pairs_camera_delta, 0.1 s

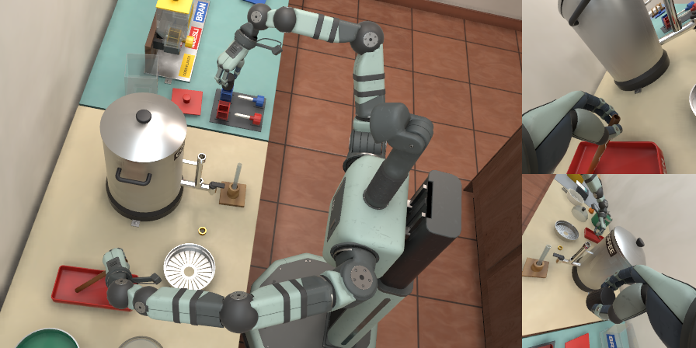R -90 -269 1661, -16 52 84, -72 52 -46, 27, tips 13 19 105, 20 57 105, 5 59 105, -8 36 47. L -374 241 1583, -6 26 96, 45 87 -21, 9, tips 13 -29 104, 19 -51 105, 5 -51 105, -9 -36 47. Base. Camera 1612, 15 -52 -84

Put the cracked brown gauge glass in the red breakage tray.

R: position x=+0 y=+0 z=+0 grip=-15 thumb thumb_x=+1 thumb_y=+12 thumb_z=-2 index index_x=-1 index_y=-4 index_z=-1 middle middle_x=+0 middle_y=-8 middle_z=-3 ring ring_x=+0 ring_y=+0 ring_z=+0 | L: position x=-3 y=+18 z=+7 rotation rx=-4.7 ry=-1.0 rz=+7.5 grip=-9 thumb thumb_x=+1 thumb_y=-9 thumb_z=-3 index index_x=-1 index_y=+4 index_z=-1 middle middle_x=+0 middle_y=+4 middle_z=-2 ring ring_x=+0 ring_y=+0 ring_z=+0 | base forward=+0 left=+0 turn_left=+0.0
